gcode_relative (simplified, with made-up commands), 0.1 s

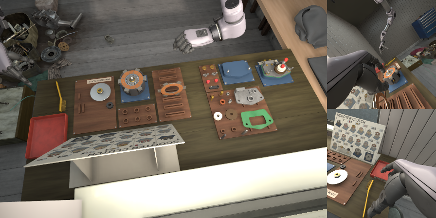R 320 -395 165, 0 39 -92, 100 0 0, 72, tips 15 -13 123, 26 104 125, 5 44 75, -11 40 66, -27 38 59. L 327 234 196, 0 -50 -86, 0 86 -50, 16, tips 15 -25 124, 22 -68 126, 5 -44 75, -11 -40 67, -27 -38 60. Base. Camera 863 85 814, -41 6 -91, 15 99 0

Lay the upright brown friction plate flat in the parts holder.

T1 G91 G1 X1.0 Y7.3 Z-0.9 A1.0 B0.0 C0.0 S65.2
T1 M100 (thumb) -0.6 6.6 0.5
T1 M100 (index) -1.1 -6.1 0.7
T2 G91 G1 X8.9 Y0.2 Z-5.1 A0.0 B0.5 C0.5 S15.4
